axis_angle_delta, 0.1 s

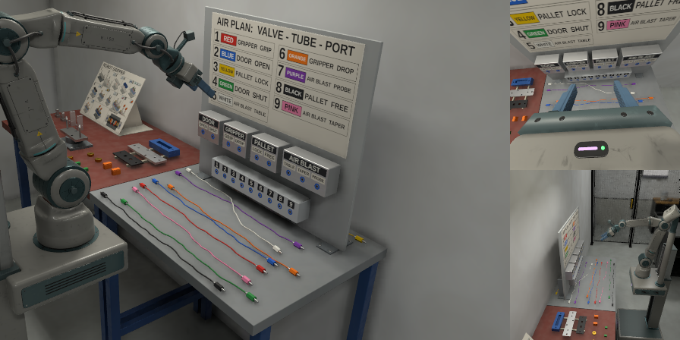R 474 -45 1323, 77 -2 -63, -3 -100 -1, 70. Base. Camera -425 -1118 1686, 67 62 -40, 70 -71 8

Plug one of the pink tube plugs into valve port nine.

position: 0.0 3.2 -3.1; rotation: -0.25 0.12 0.96 3.6; gripper: 3.0
